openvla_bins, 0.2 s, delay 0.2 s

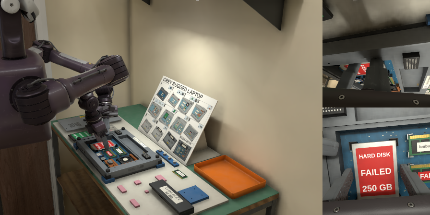R -257 159 1639, 21 85 48, 52 31 -79, 77. L -248 114 1705, 11 97 -24, 98 -6 19, 0. Base. Camera 1564, 1 -93 -36

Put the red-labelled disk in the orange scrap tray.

128 128 128 128 128 128 136 128 128 128 128 128 128 1 128 128 128
